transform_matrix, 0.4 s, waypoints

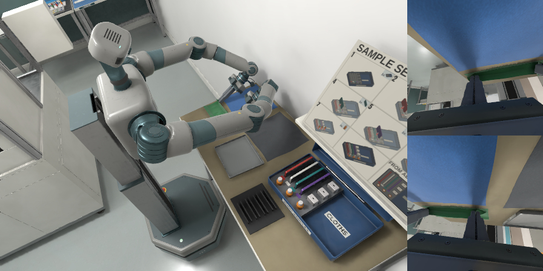R 513 78 30, -75 18 -63, -24 -97 0, 2. L 512 256 30, -80 8 -59, -10 -100 0, 2. Base. Camera 135 -803 1078, 12 63 -77, 90 -40 -18
right matrix: 0.612 -0.236 -0.755 0.513 -0.148 -0.972 0.184 0.078 -0.777 -0.001 -0.630 0.030; gripper: 0.002
left matrix: 0.586 -0.097 -0.804 0.512 -0.059 -0.995 0.076 0.256 -0.808 0.003 -0.589 0.030; gripper: 0.002
base: 0.000 0.000 0.000

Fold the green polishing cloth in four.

right matrix: 0.609 -0.217 -0.763 0.488 -0.135 -0.976 0.170 0.078 -0.781 0.000 -0.624 0.053; gripper: 0.000
left matrix: 0.587 -0.096 -0.804 0.487 -0.059 -0.995 0.076 0.256 -0.808 0.003 -0.590 0.053; gripper: 0.000
